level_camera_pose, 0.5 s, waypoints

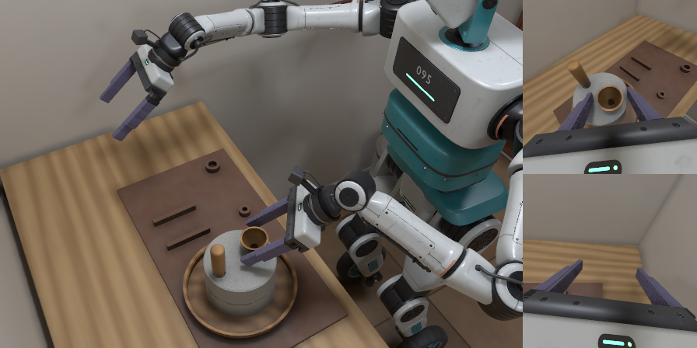R -325 790 895, -68 67 -29, -39 0 92, 128. L -6 874 609, -71 71 7, 10 0 100, 80. Base. Camera 1869, 1 74 67, 100 -2 0
R419697474432567471461500592128 L499718402429571507510500600080 B500500500

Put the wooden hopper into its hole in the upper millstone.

L502715402429570507510500600084
